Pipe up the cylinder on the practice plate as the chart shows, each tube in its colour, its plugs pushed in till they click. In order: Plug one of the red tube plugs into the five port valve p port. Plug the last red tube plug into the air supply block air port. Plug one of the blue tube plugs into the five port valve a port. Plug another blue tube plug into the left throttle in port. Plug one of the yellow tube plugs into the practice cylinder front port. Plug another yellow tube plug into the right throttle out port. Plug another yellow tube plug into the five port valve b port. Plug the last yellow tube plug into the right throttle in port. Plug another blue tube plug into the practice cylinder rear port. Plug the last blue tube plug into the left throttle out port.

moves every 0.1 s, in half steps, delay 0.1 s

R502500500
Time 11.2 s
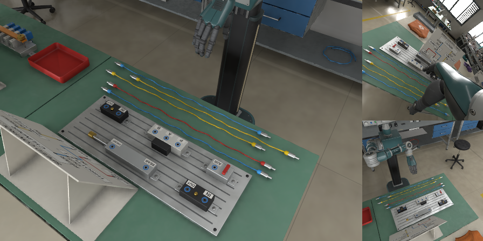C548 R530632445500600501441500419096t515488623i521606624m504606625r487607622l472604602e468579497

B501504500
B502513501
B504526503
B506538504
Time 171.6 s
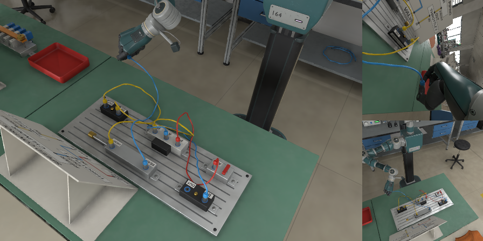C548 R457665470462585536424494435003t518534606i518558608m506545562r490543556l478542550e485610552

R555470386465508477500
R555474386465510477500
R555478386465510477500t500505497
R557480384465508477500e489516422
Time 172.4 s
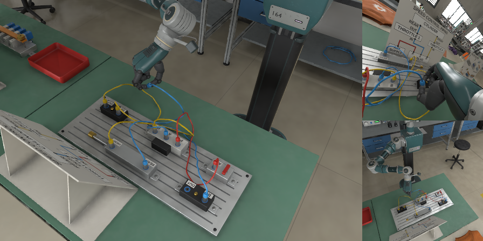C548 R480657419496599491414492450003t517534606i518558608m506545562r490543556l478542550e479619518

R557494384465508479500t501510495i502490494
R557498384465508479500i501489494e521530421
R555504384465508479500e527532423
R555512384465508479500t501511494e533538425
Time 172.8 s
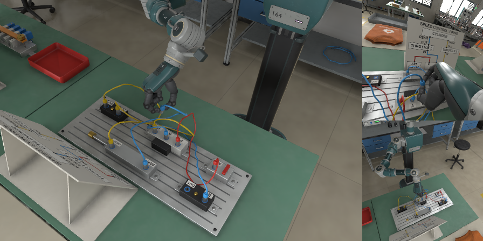C548 R491656393511594466410495457003t517534606i518558608m506545562r490543556l478542550e482626500

R555522386465508479500
R552538390469508481500
R548554398475506485500
R537566423484504491500e546542452
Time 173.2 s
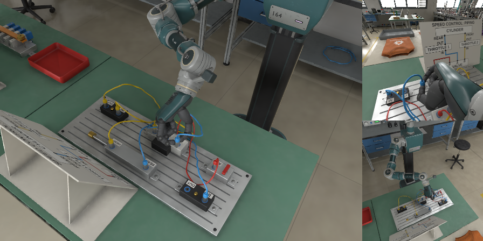C548 R502662368521581446407499463003t517534606i518558608m506545562r490543556l478542550e491635484

R524568453490502496500e535534471
R511556478e522526489
R504540494e514520497
R500522500t501509495i502490494e506510498
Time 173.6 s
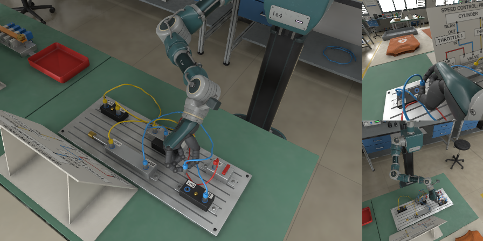C548 R507674359524577440407500464003t517534606i518558608m506545562r490543556l478542550e499642477

R502512500t501506497i501494496e502504498
Rt501504498i501495497
hold
hold
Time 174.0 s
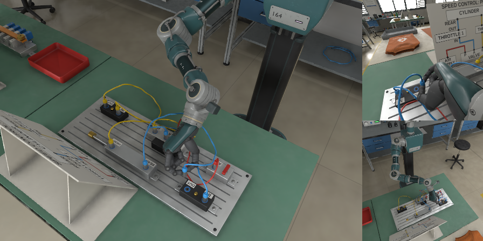C548 R507677359523577440407500464003t517534606i518558608m506545562r490543556l478542550e499644477

R507500486500502502500
R513504469498502504500
R515512465498500504500
R511518472500500504500
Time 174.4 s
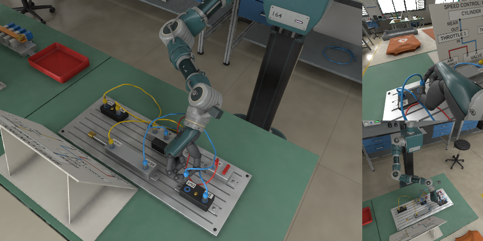C548 R508678354522577440407498464003t517534606i518558608m506545562r490543556l478542550e501644474

R507518486
R504518494
R502516500
R502514500
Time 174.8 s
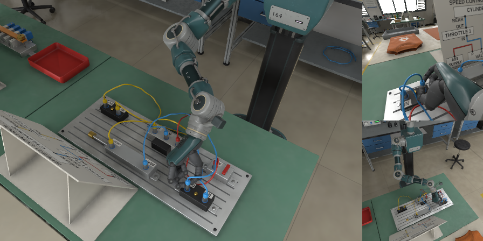C548 R509682351521577440407497464003t518534606i518558608m506545562r490543556l478542550e505645471

Rt500506497i501494497
hold
R504504502500500500500t500507497i501493497
Rt501508496i502492496
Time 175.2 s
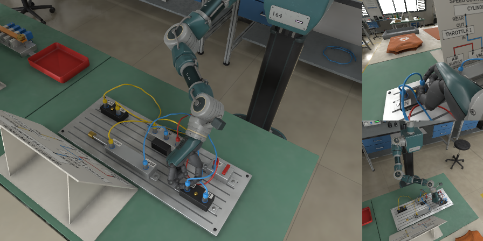C548 R509683351521577440407497464003t518534606i518558608m506545562r490543556l478542550e505646471

Rt501509496i502491496
R502502500t501511495i502489495
R502492500i502489494
R502482502
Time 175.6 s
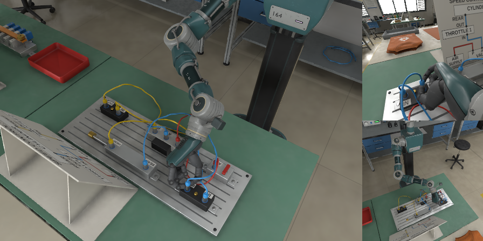C548 R509683351521577440407497464003t518534606i519558608m506545562r490543556l478542550e505646471

R500478512t501510495i501490494
R495482526t501509496i499491495e479490519
R493488528t501505498i498494497
R495490520
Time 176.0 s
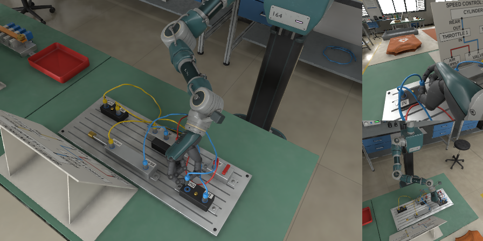C548 R508679355521577440407497464003t517534606i520558608m506545562r490543556l478542550e503645473

R500496510
R502498504t501506497
hold
R502498502
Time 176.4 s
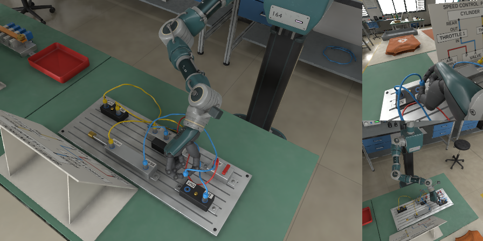C548 R507679357521577440407497464003t517533607i518558608m506545562r490543556l478542550e501644475

hold
hold
R506498488498500500500
R511498478496500502500
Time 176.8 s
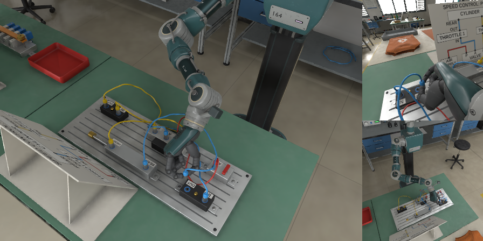C548 R507679357521577439407497464003t517534607i518558608m506545562r490543556l478542550e501644475

R513500475496500502500
R511506480496500502500
R506512488
R504516496
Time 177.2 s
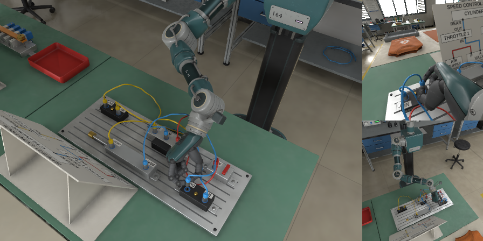C548 R509680352520575437407495464003t517533607i518558608m506545562r490543556l478542550e504645472

R502516500
R502514502
R502508502
hold
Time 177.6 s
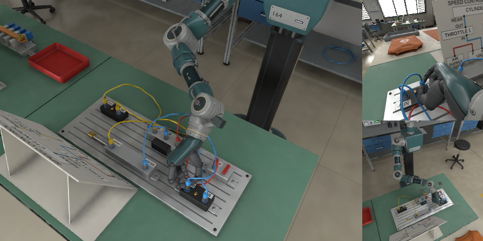C548 R509682351520575437407495464003t518533607i518558608m506545562r490543556l478542550e505646472

Rt500507497i501493496
Rt501508496i502492496
Rt501512495i502489494m500500501l501499501
R502502502t502518490i504483489m500499502r500499501
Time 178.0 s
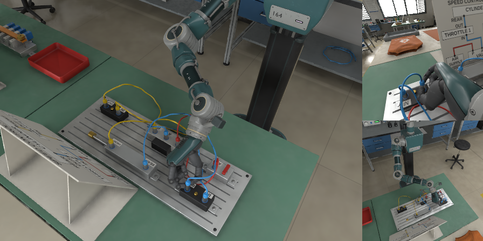C548 R509683352520575437407495464003t518533607i519558608m506545562r490543556l478542550e505647472

R500504504t503526483i505477482
R500506504m501500500
R502508504500500502500t503526482i506476482m500501499r500501499
R502512504500500504500
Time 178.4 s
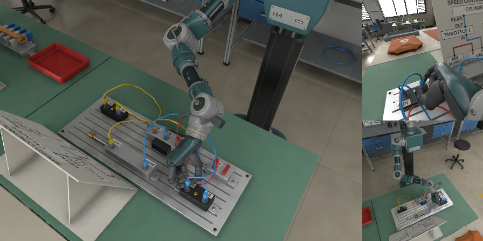C548 R509683352520575437407495464002t518534607i519558608m507545564r490542557l478541551e505647472

R502516502498500504500
R502522502498500504500
R502526504500500506500
R504534504500502506500
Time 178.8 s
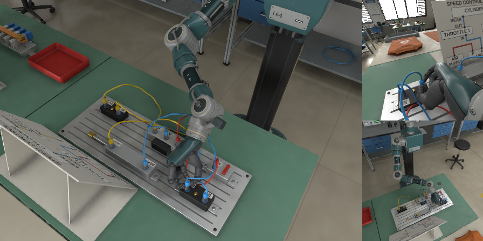C548 R508684352518574435407492464003t521534607i518558608m506545563r490543556l478541551e505648473

R504538504e508510500
R502532502
hold
R502526504504500500500
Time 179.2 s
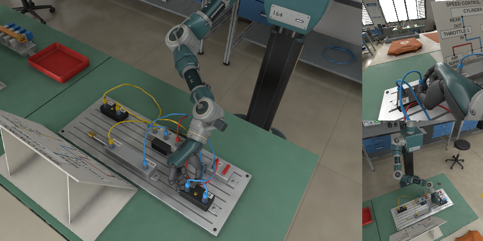C548 R509686352516574434407489465002t522534606i518558608m506545563r490543556l478541551e506649473

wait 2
R502518502504500498500
R502508502504500494500
R502498502504502494500
R502490502504502494500
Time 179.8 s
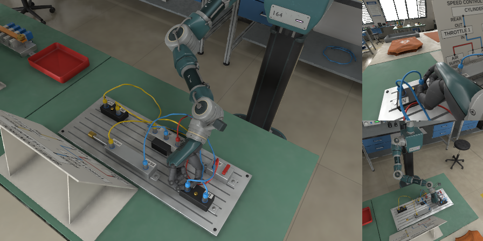C548 R509686352518574436407491464002t522534607i518558608m506545563r490543556l478541551e506648473

R504488502
Rt500525482i506477483l500501499
Rt500526482i506476482
Rt500527480i506475480
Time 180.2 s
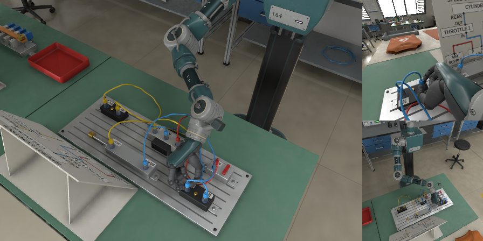C548 R509686352519575437407494465002t521534607i518558609m506545563r490543556l478542551e505648473

R502492500t501527481i506475480
R502496500t500519487i504482486m500499502r500499502l501499502
R500498502t498504496i501498495m500498507r500499503l501499503
R500498508t497492498i499511498m500499507r500498508l501498507
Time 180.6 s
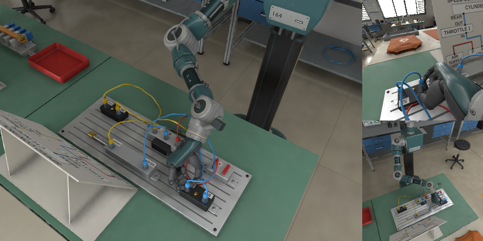C548 R509685352519575437407494465002t520535608i518558610m506545563r490543556l478542551e505648473

R495494514t497489499i498513498m500500506r500499505l500499504
R493488526t498488500i498513500m500500502
R493476532t499494500i499504500m500500504r500500502l500500502
R492454538502498500500t500499500e467480529
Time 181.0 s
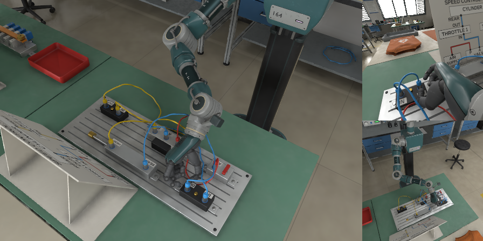C548 R508684355519575437407494465017t517525606i517570607m506544571r490541563l478540556e504648475

R492434540r500500502e461468526
R500414542508494504500l500500501
R512406545514488509500r500499501
R528412559516484513500l500499501
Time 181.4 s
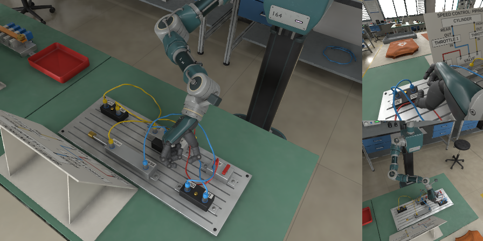C548 R506671363519576439407494463019t517523606i517570607m506544574r490541565l478540558e496642481

R541428578518482513500r500499501e465454531
R548442590520482513500e467456533
R550448592522482513500e471458531
R554456592522482513500e477464527
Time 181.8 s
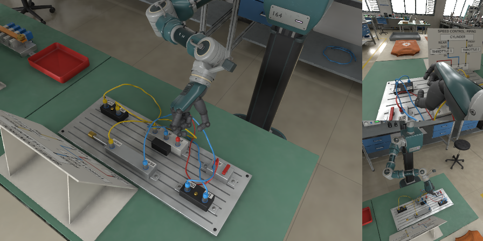C548 R512655378519585450413491452018t517524606i517570607m506544574r490540566l478539559e489633487

R556458594520482513500e481466525
R556462596520482513500e483468521
R554464594520482513500e485466515
R553470586518484511500e490470510
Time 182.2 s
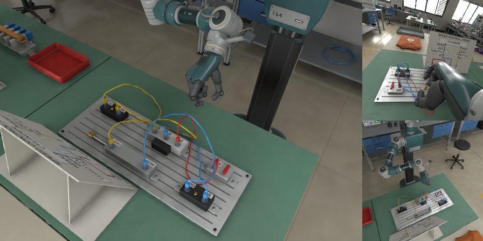C548 R523646399516592464420491440018t517524606i517570607m506544574r490540566l478539559e484625493

R545474576514488509500
R538480560
R528486543506498502500
R517492525
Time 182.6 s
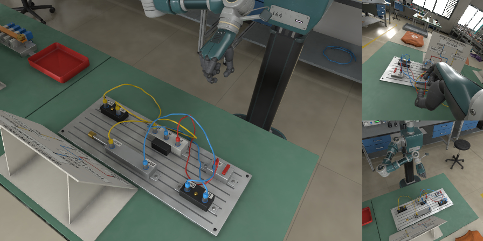C548 R532640415513595473426491433018t517524606i517570607m506544574r490540566l478539559e483621494

R510496512
hold
hold
hold
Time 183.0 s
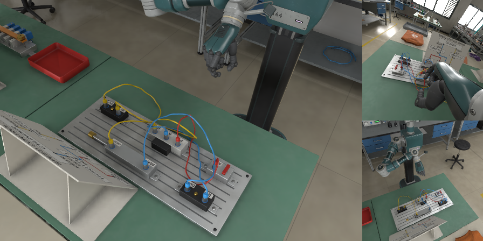C548 R534639418513596475426492433018t517524606i517570607m506544574r490540566l478539559e483620494

hold
R504500500
hold
R504502500
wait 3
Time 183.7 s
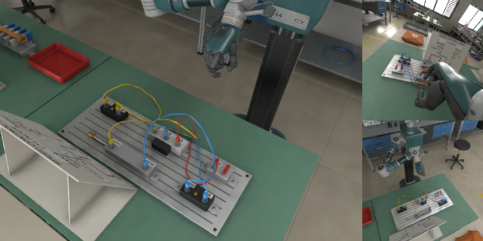C548 R534639418513596475426492433018t517524606i517570607m506544574r490540566l478539559e483620494

hold
hold
hold
hold
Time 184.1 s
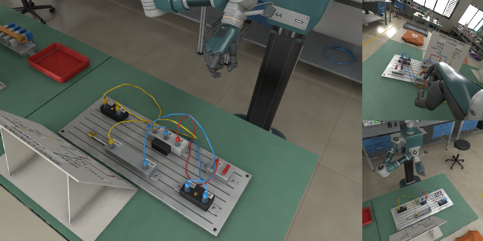C548 R534639418513596475426492433018t517524606i517570607m506544574r490540566l478539559e483620494

hold
hold
hold
hold
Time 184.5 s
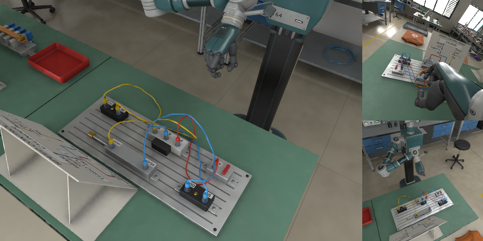C548 R534639418513596475426492433018t517524606i517570607m506544574r490540566l478539559e483620494

done
